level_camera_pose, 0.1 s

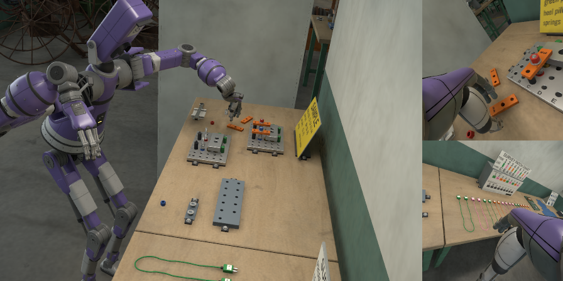R -324 636 1073, 0 100 0, 62 0 -78, 96, tips 15 -12 123, 21 106 124, 4 106 125, -13 107 122. L 174 870 1841, -1 100 0, -46 -1 -89, 38, tips 15 -20 124, 24 -73 125, 6 -73 125, -10 -40 66. Base. Camera 954, 3 48 88, 100 -7 0
R419659518500600500562500422096t500500500i500500500m500500500r500500500 L544718710499600500454499411038t500500500i500500500m500500500r500500500 B500500500

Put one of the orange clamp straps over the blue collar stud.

L544723718500600500450500413038i500501500
